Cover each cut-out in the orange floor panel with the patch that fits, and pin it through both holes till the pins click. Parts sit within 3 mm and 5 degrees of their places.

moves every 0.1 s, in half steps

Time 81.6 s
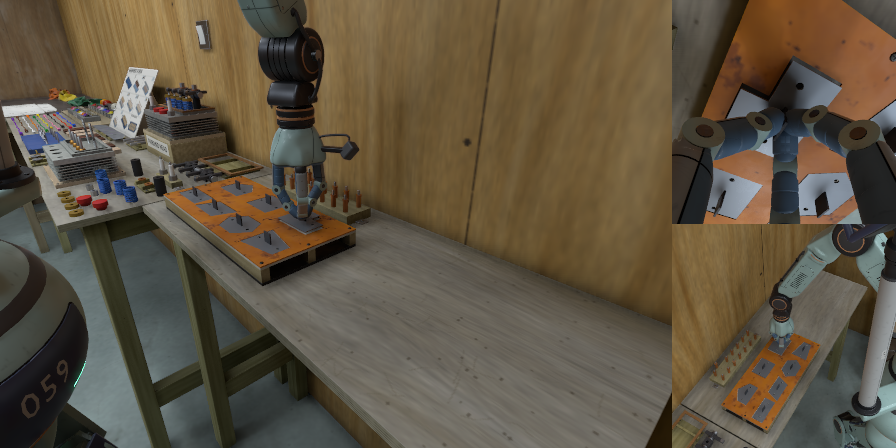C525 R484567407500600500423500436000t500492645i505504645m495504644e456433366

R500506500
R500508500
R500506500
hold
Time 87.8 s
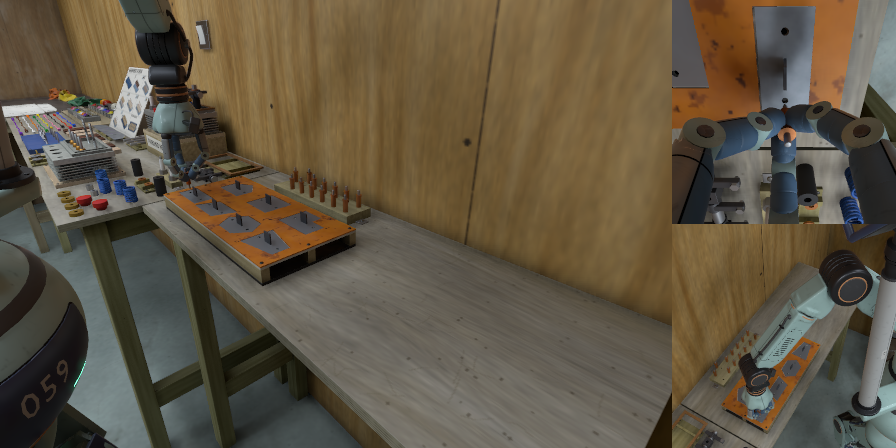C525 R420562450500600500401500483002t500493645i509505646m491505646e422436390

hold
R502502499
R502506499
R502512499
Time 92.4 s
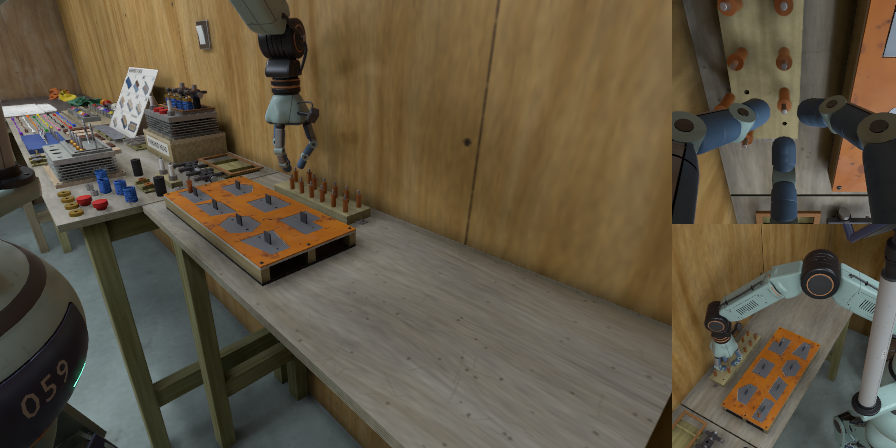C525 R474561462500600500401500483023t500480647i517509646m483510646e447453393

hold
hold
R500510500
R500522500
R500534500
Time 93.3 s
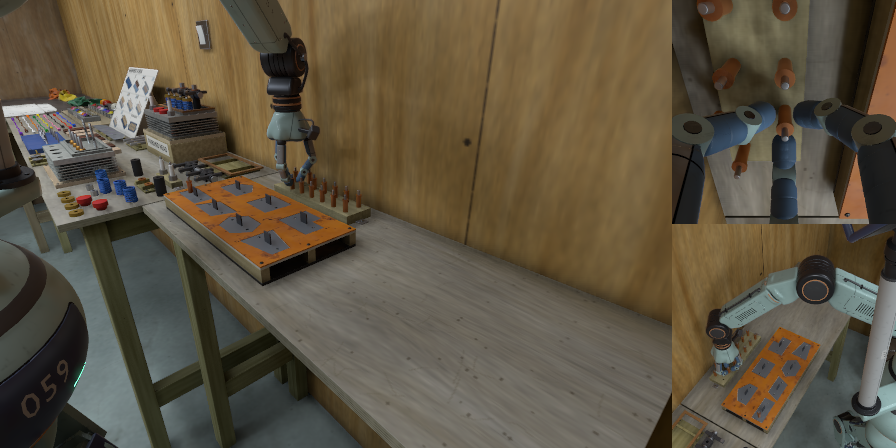C525 R474570462500600500401500483015t500485647i514508647m486508646e448458395

R500504500t500505500i496498500m504498500
Rt500505500i496498500m504498500
Rt500505500i496497500m504497500
Rt500501500i499499500m500499500
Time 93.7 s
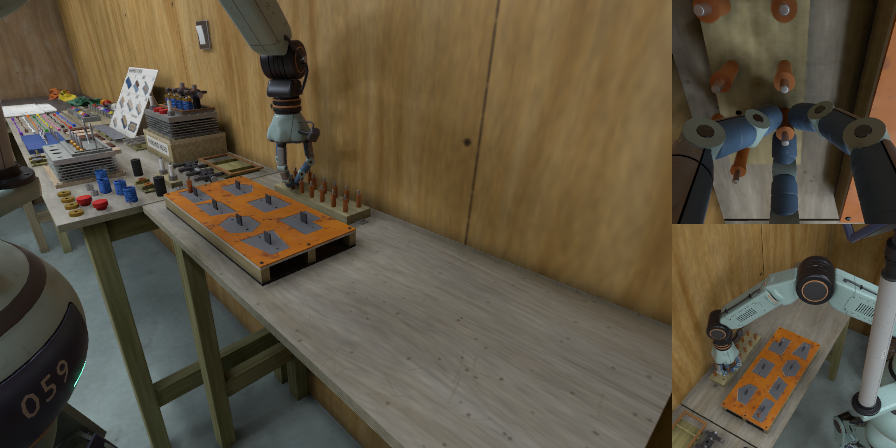C525 R474570462500600500401500483007t500490647i510506647m489507647e448459395

Rt500512493i485491490m515491490
R500498500t500523484i472484476m528484477
R500482500t500530477i464480464m536479465
R497464499t500528479i465481467m535480467
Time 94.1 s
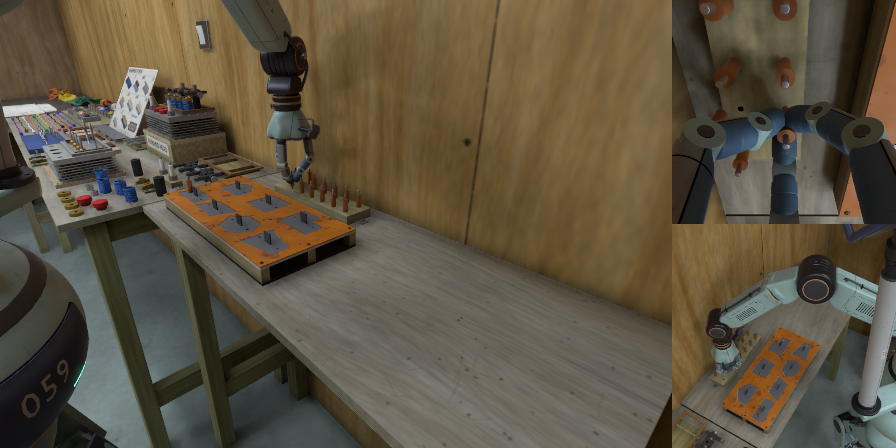C525 R474569462500600500401500483003t500493645i508504645m490506646e448458395

R487448499
R469440497
R438448494t500526481i466482468m535479467
R410462489
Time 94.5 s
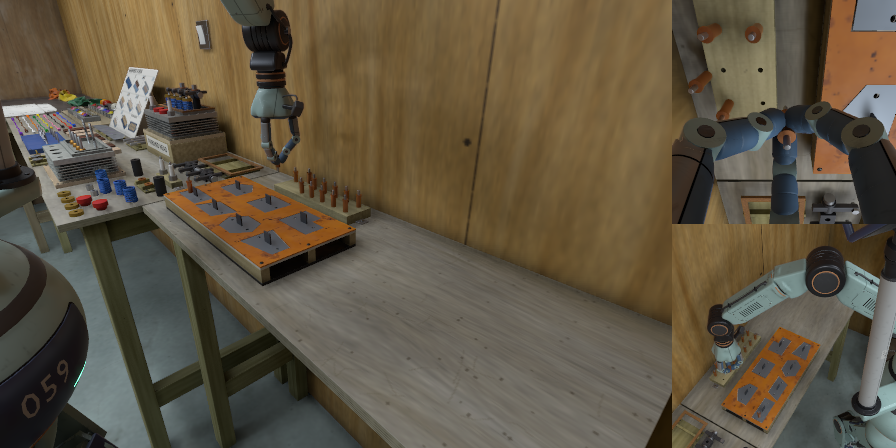C525 R464557461500600500401500483002t500493645i508504645m491506646e443448391

R393478489
R395492488
R411512491
R433528493
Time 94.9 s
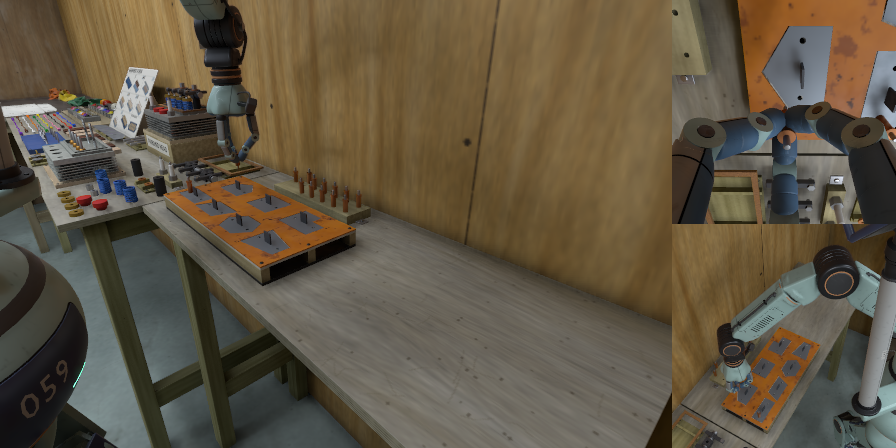C525 R443557459501600500401501483002t500493645i508504645m491506646e433441390

R464538496
R489536498
R499524498
Ri465483468m535479466
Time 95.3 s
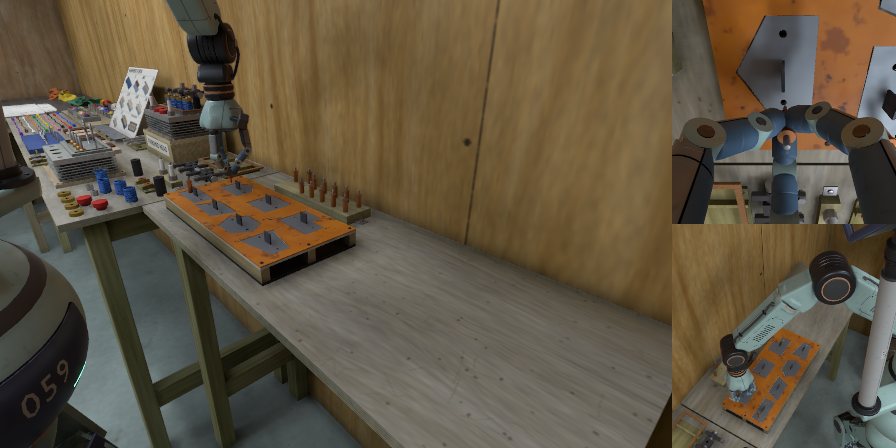C525 R440563459500600500401500483002t500493645i508504645m491506646e432443393

hold
hold
R501504504
R501508504
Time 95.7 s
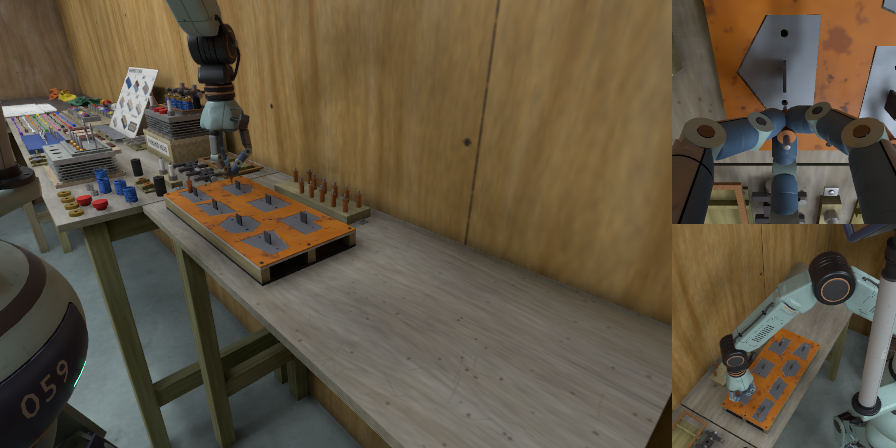C525 R441563459500600500401500483002t500493645i508504645m490506646e432444393

R503512501
R503516501
R500520500
R500520500
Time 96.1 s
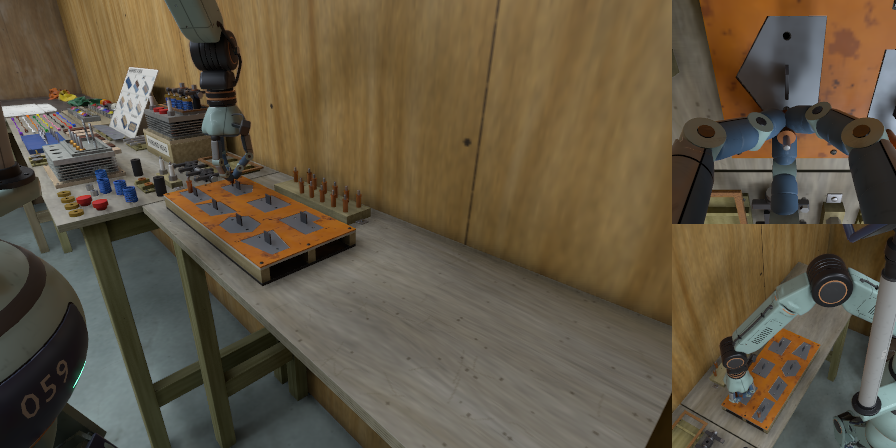C525 R441566459500600500401500483002t500493645i508504645m490506645e432445394

R500524500
R500526500
R499524498t500526480i466481468m534480468
hold
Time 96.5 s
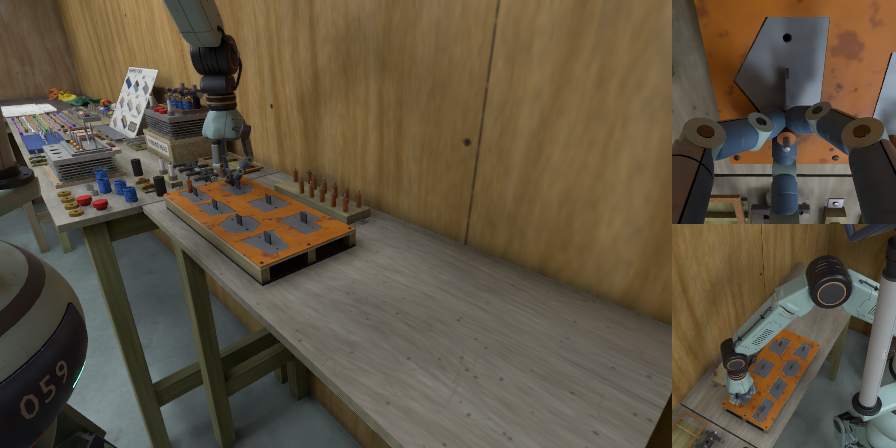C525 R441568459500600500401500483002t500493644i508504645m490506645e432447395

hold
hold
R499506498
R499496498
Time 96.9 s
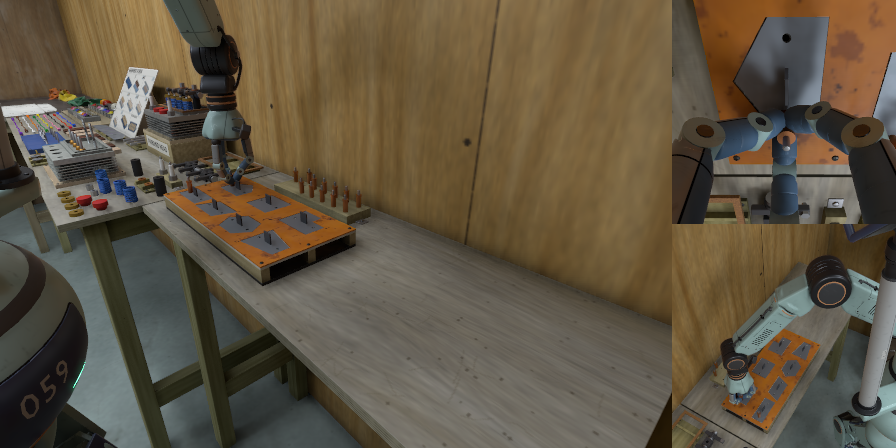C525 R441568459500600500401500483002t500493644i508504645m490506645e432447395

R500496500
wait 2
R500498500t500514492i481489487m520488487
R500500500t500501500i499500500m501500500
R500498500t500498500i502501500m498501500
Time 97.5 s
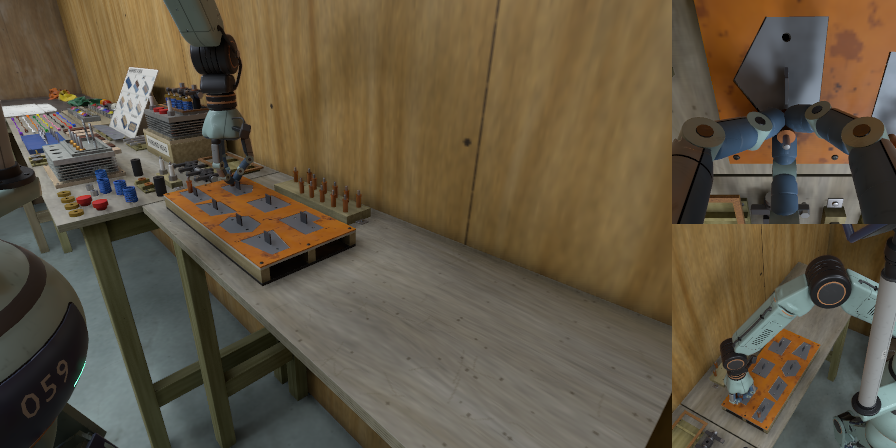C525 R441567459500600500401500483004t500492645i509504646m490506646e432446395

R500496500t500496499i503502499m497502499
R500484500501500497500t500493499i505503499m495503499
R500468500505500496500t500491500i506504500m494503500
R504450500505502496500t500493502i505504501
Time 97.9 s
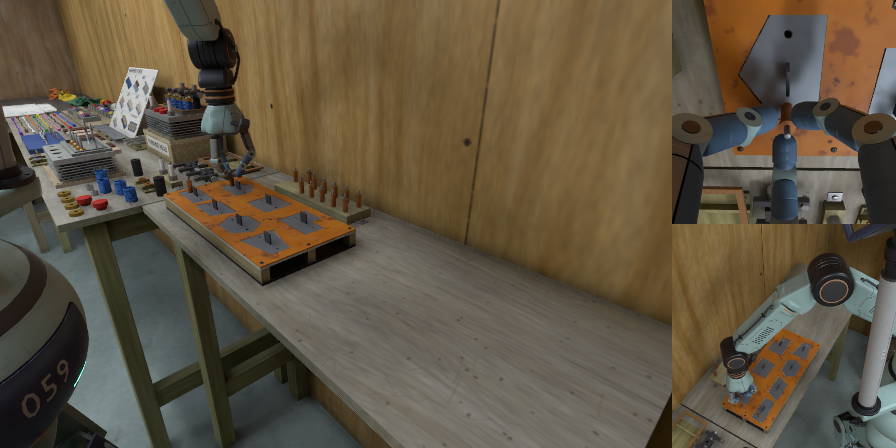C525 R441565459501600501401501483014t500487645i513507645m486509645e432444393

R516438503504504494500m498501501
R543448512504510494500i501501501
R572464520505518496500
R591482526507528495500
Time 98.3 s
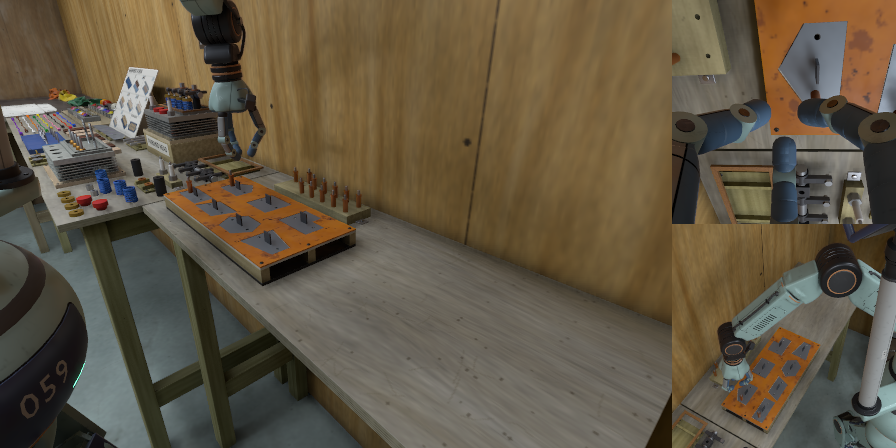C525 R450553462505600505401506491023t500481646i517510646m483510646e434439389

R596496528507536497500
R597508530506542500500
R594516529504542500500
R586526525504538500500
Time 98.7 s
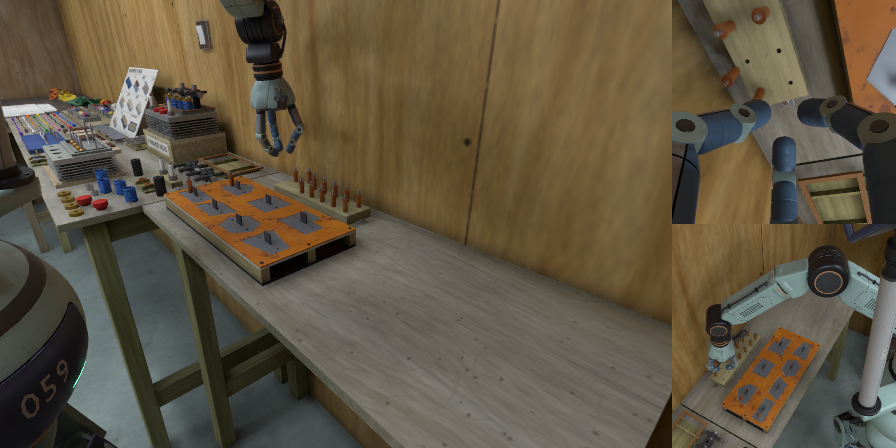C525 R471554468508599507402506521023t500481646i517510646m483510646e442448392

R576532520504534500500
R552532514503526501500
R527526509502514499500
R510516505502506499500
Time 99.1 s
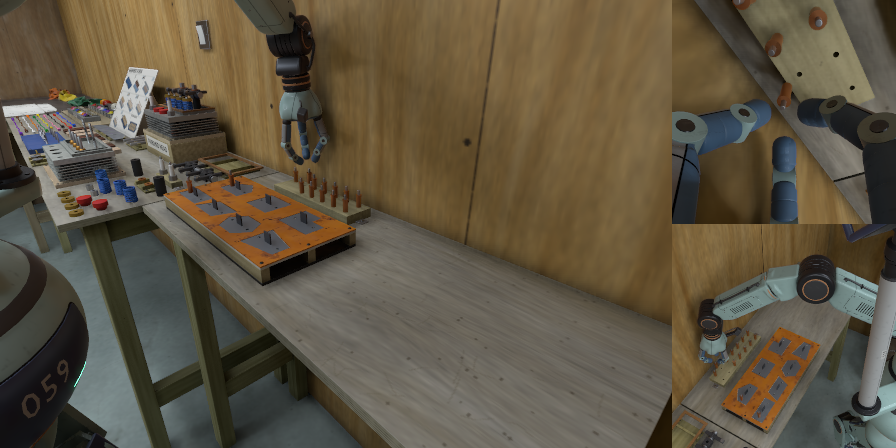C525 R483560471508599507408505539023t500481646i517510646m483510646e448458395

hold
hold
R500510500
R500524500
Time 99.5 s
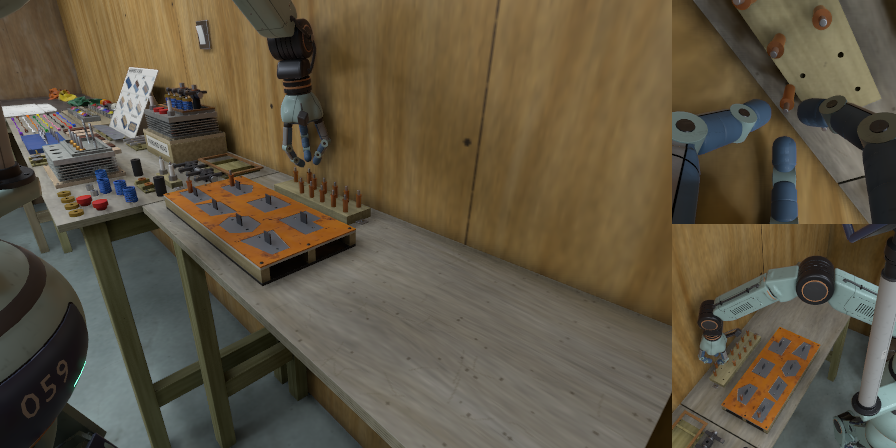C525 R483561471508599508408505540023t500481646i517510646m483510646e448459395

R500534500
R500538500t500505500i496498500m504498500
R500532500
R500522500t500505500i496498500m504497500
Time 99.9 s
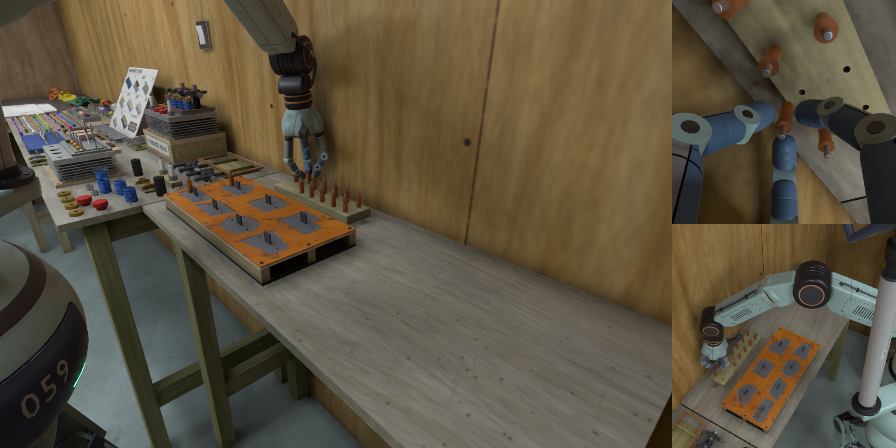C525 R483568471508599507408505540019t500483647i515509647m484509647e449463397

R500512500t500505500i496498500m504497500
Rt500505500i496498500m504497500
Rt500505500i496498500m504498500
Rt500503500i496497500m501500500
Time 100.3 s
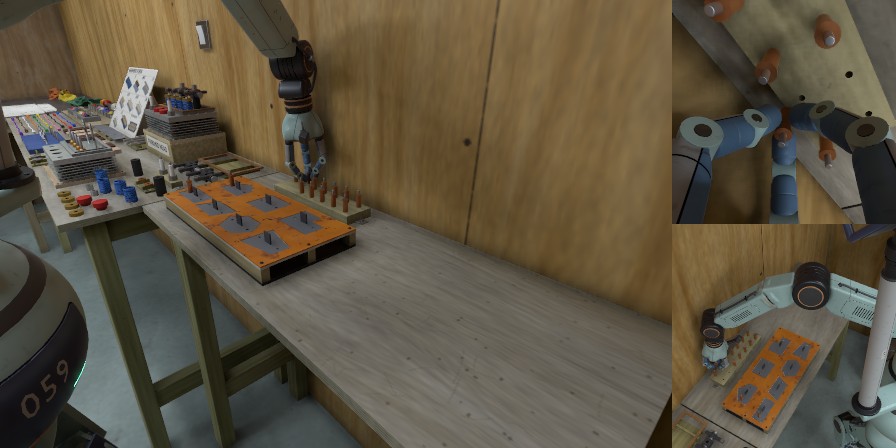C525 R483571471508599507408505540008t500489647i511506647m489507647e449464397

Rt500499500i496497500
Rt500507496i492495495m509494495
R498498501t500518490i480489486m522487485
R500484500t500524485i474485478m529483477
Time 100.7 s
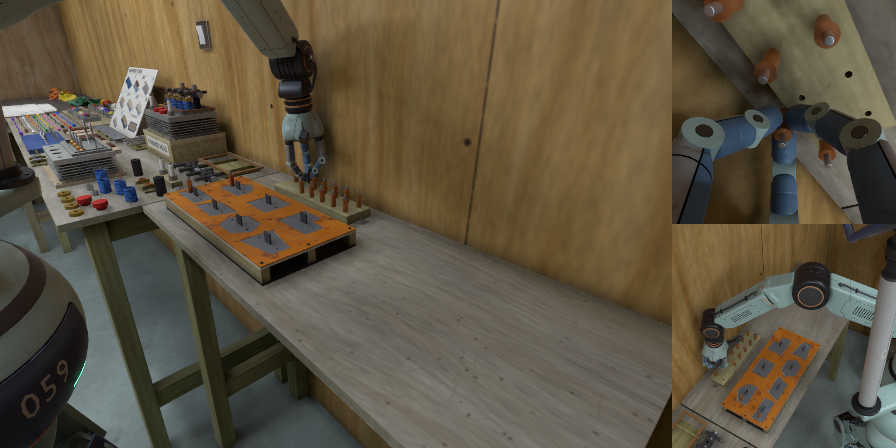C525 R483570471508599507408505540005t500491646i508505646m489506647e449464397

R497464499
R489446493500502500500
R473438485i475487480
R445448467498506501500t500521487
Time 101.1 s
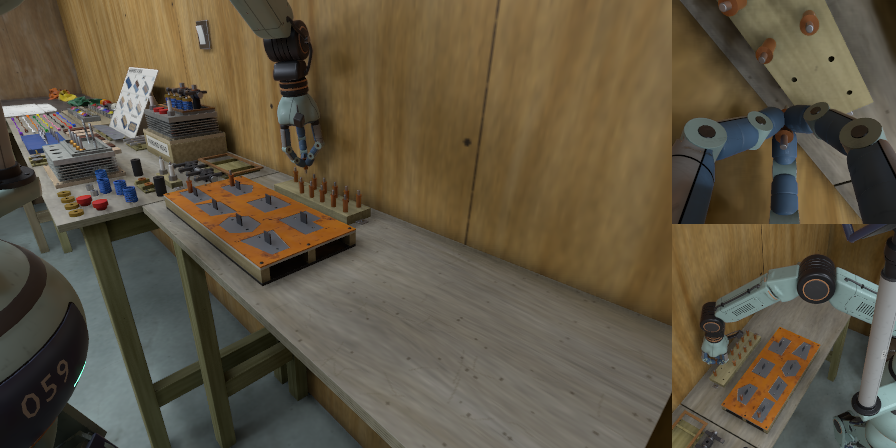C525 R481562470509599508409505541003t500492646i508504646m490506646e447455394

R422464452497510503500
R409478447498512505500t500522486i473486478m529482476
R406488444497514508500t500525483i470484474m532480472
R403494442495516508500t500527480i467483469m535479467
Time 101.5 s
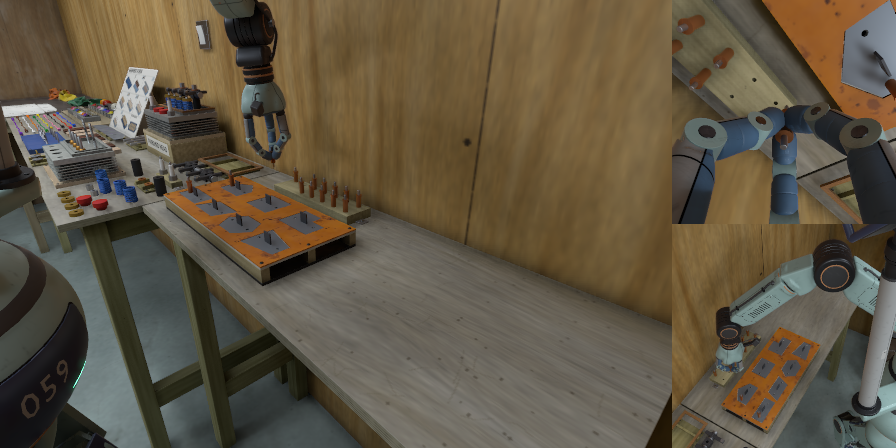C525 R462554459506600506413503548003t500492646i508504646m490506646e439440387

R403500442494516507500t500528479i466482467m536478465
R404506444496514506500
R407512445497514508500i466483468
R411522446495512508500
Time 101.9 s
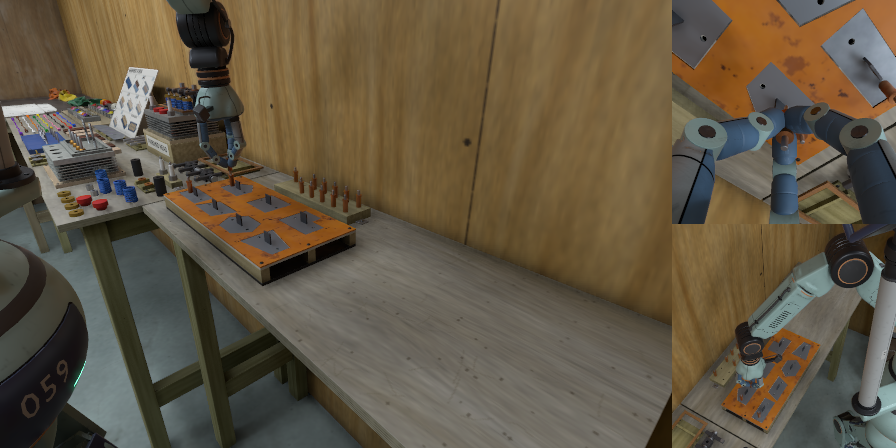C525 R441555446503600503419501558002t500493645i508504645m490506646e431432383

R422530452494510507500
R448534468497506503500
R473532485t500525483i469484472m534479469
R490520495t500524483i469485473m533479470
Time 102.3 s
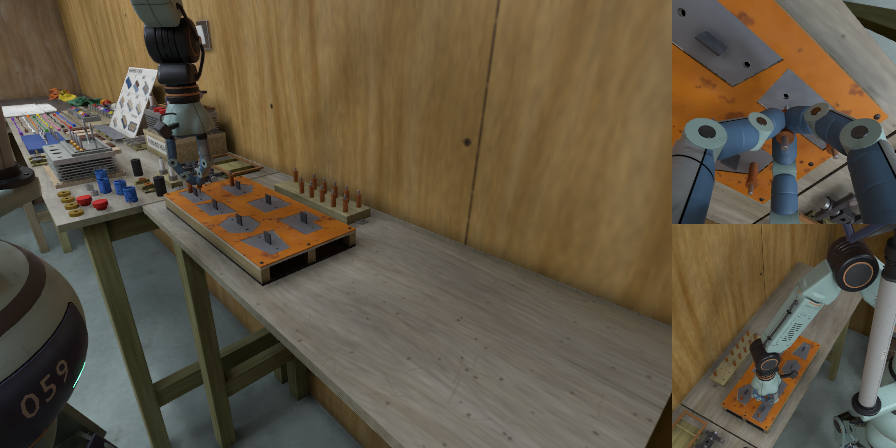C525 R429562439500600500421500562002t500493645i507504645m490506646e427432384

Rt500519488i474488480m528482478
R502500499
hold
Ri474488480
